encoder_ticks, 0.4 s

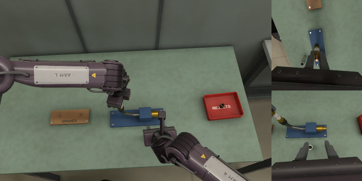R joints 77 74 -100 133 -44 -36 -65, 436 -197 171, 53 17 -83, 30 -95 0, 46. L joints 110 -3 -124 79 -59 26 82, 502 -39 198, 0 0 -100, 100 -3 0, 13. Torso joints 805. Base. Camera 171 -189 1052, 42 10 -90, 20 -98 -2
2925,2888,911,3563,1551,1633,1303,46,3302,2010,640,2945,1374,2345,2979,13,805,0,0,2048

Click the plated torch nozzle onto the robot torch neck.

2846,2849,856,3597,1642,1480,1322,46,3350,1987,579,2971,1455,2386,2481,0,804,0,0,2048
